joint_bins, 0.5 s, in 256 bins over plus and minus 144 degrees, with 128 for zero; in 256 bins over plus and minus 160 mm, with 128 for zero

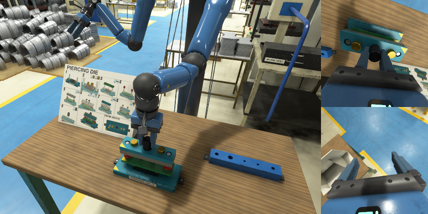R joints 59 9 132 32 -103 152, 404 -530 353, 70 -16 -70, -23 -97 0, 94. L joints 6 32 72 0 -104 -160, 618 274 166, -1 0 -100, 44 -90 0, 32. Torso joints 832. Base. Camera 960 608 650, -63 -52 -57, -65 76 3

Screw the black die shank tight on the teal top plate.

128 128 128 128 128 128 255 128 128 128 128 128 128 116 128 128 128 128
